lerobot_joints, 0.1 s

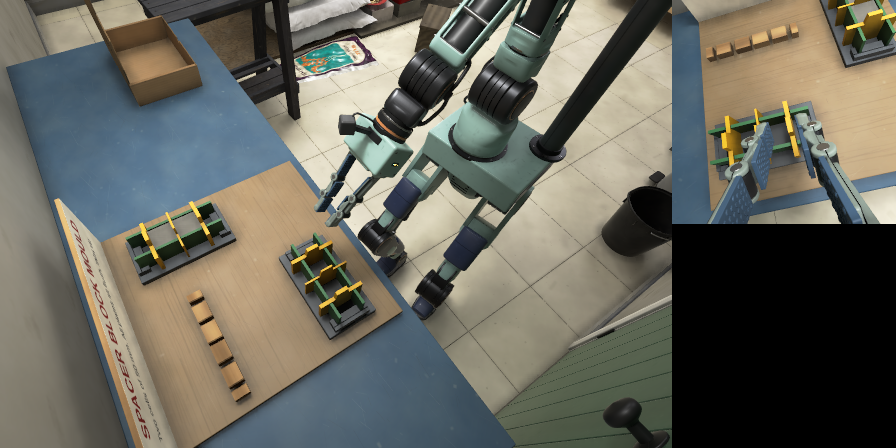R joints 3 -3 0 132 164 -17 21, 500 -49 205, 58 -11 -81, -18 -98 1, 28. Torso joints 306. Camera 799 233 798, -40 -36 -84, -72 69 5
{"j1.pos": 3.4, "j2.pos": -3.3, "j3.pos": 0.0, "j4.pos": 131.6, "j5.pos": 164.4, "j6.pos": -16.6, "j7.pos": 20.6, "grip.pos": 20, "t1.pos": 305.9}

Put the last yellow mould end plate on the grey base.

{"j1.pos": -2.1, "j2.pos": -3.9, "j3.pos": -5.2, "j4.pos": 131.5, "j5.pos": 163.4, "j6.pos": -17.5, "j7.pos": 21.5, "grip.pos": 20, "t1.pos": 305.8}
